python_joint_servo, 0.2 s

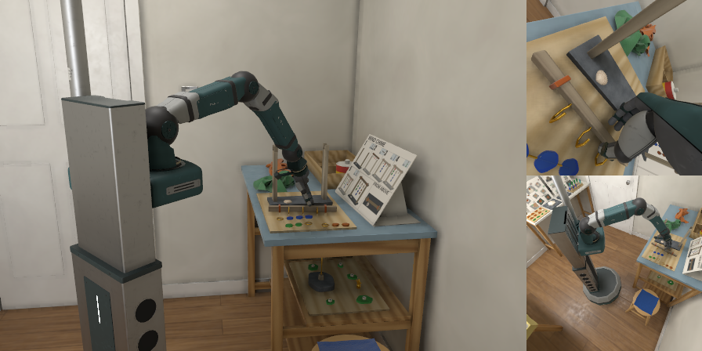R joints 0 69 72 7 -47, 734 -18 49, 6 -44 -90, 78 58 -23, 34, tips 15 22 124, 21 71 125, 4 71 125. Torso joints 749. Base. Camera -661 -1048 648, 71 65 -27, 67 -74 0
arm.servo_j([0.006, 1.201, 1.264, 0.126, -0.816])
arm.gripper.move(0.034)
arm.move_thumb(0.015, 0.022, 0.124)
arm.move_index(0.021, 0.071, 0.125)
arm.move_middle(0.004, 0.071, 0.125)
torso.move(0.749)
base.move(0.000, 0.000, 0.000)

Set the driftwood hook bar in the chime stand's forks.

arm.servo_j([0.006, 1.134, 1.302, 0.157, -0.816])
arm.move_middle(0.004, 0.072, 0.125)
